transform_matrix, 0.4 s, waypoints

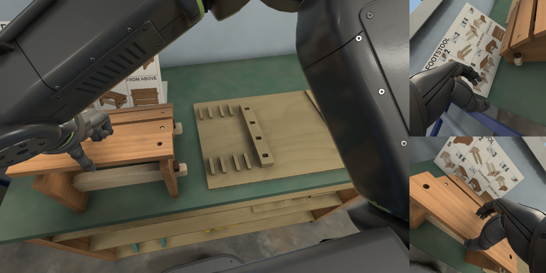R 373 128 957, -7 0 -100, 100 -7 -7, 51, tips 12 6 104, 20 70 105, 5 70 105, -9 36 47, -18 35 43. L 559 416 950, 0 0 -100, -71 71 0, 42, tips 12 -12 104, 20 -67 105, 6 -67 105, -8 -34 55, -18 -33 50. Base. Head -13 53. Camera 137 -25 1270, 57 -13 -81, -22 -98 0
right matrix: 0.068 0.995 -0.069 0.373 0.998 -0.068 0.002 0.128 -0.003 -0.069 -0.998 0.957; gripper: 0.051; thumb: 0.012 0.006 0.104; index: 0.020 0.070 0.105; middle: 0.005 0.070 0.105; ring: -0.009 0.036 0.047; little: -0.018 0.035 0.043
left matrix: -0.708 -0.706 -0.003 0.559 -0.706 0.708 0.001 0.416 0.002 0.003 -1.000 0.950; gripper: 0.042; thumb: 0.012 -0.012 0.104; index: 0.020 -0.067 0.105; middle: 0.006 -0.067 0.105; ring: -0.008 -0.034 0.055; little: -0.018 -0.033 0.050
base: 0.000 0.000 0.000
head: -0.224 0.930

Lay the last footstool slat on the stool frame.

right matrix: 0.057 0.996 -0.063 0.374 0.998 -0.058 -0.011 0.128 -0.014 -0.062 -0.998 0.946; gripper: 0.036; thumb: 0.013 0.023 0.103; index: 0.019 0.062 0.105; middle: 0.005 0.061 0.104; ring: -0.009 0.035 0.047
left matrix: -0.708 -0.706 -0.003 0.559 -0.706 0.708 0.001 0.416 0.002 0.002 -1.000 0.950; gripper: 0.043; thumb: 0.012 -0.011 0.104; little: -0.017 -0.033 0.049
head: -0.222 0.929
